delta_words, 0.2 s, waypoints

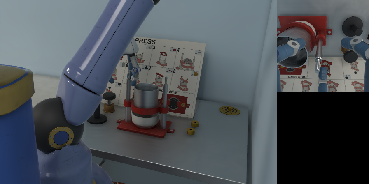R -36 333 963, 1 100 -1, -65 2 76, 70, tips 0 -43 147, 38 22 147, -37 21 147. Base. Camera 510, 1 37 93, 100 -3 0

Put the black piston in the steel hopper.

R left 90 down 60 away 20 tipleft 1 close 31t500518497i480488495m520488495 B500500500
